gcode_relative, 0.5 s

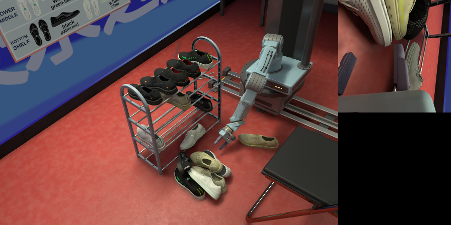R 655 -14 107, 89 -21 -41, 34 -30 89, 61. Base. Camera 1738 748 1593, -51 -54 -67, -66 75 -10

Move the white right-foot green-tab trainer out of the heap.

G91 G1 X31.1 Y-4.9 Z-12.1
